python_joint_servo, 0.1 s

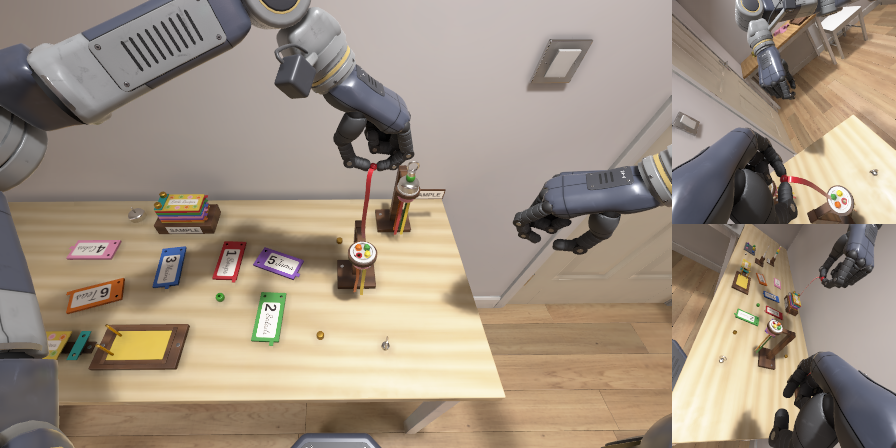R joints 84 82 -64 103 114 -90 -42, 380 -300 295, 0 1 -100, 42 91 1, 6, tips 18 32 106, 18 62 108, 7 43 74, -10 40 66, -21 39 60. L joints 20 108 -78 78 123 -72 -29, 453 -53 372, 0 0 -100, -1 100 0, 0, tips 17 -35 106, 18 -57 108, 7 -43 68, -10 -41 60, -22 -41 55. Torso joints 559. Base. Head 0 49. Camera 111 -1 656, 65 0 -76, 0 -100 0
right.servo_j([1.466, 1.424, -1.122, 1.803, 1.996, -1.572, -0.733])
right.gripper.move(0.006)
right.move_thumb(0.018, 0.032, 0.106)
right.move_index(0.018, 0.062, 0.108)
right.move_middle(0.007, 0.043, 0.074)
right.move_ring(-0.010, 0.040, 0.066)
right.move_little(-0.021, 0.039, 0.060)
left.servo_j([0.351, 1.886, -1.363, 1.355, 2.148, -1.257, -0.501])
left.gripper.move(0.000)
left.move_thumb(0.017, -0.035, 0.106)
left.move_index(0.018, -0.057, 0.108)
left.move_middle(0.007, -0.043, 0.068)
left.move_ring(-0.010, -0.041, 0.060)
left.move_little(-0.022, -0.041, 0.055)
torso.move(0.559)
base.move(0.000, 0.000, 0.000)
head.move(0.000, 0.861)

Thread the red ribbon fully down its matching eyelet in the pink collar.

left.gripper.move(0.001)
left.move_thumb(0.017, -0.038, 0.105)
left.move_index(0.019, -0.054, 0.106)
left.move_little(-0.021, -0.041, 0.054)
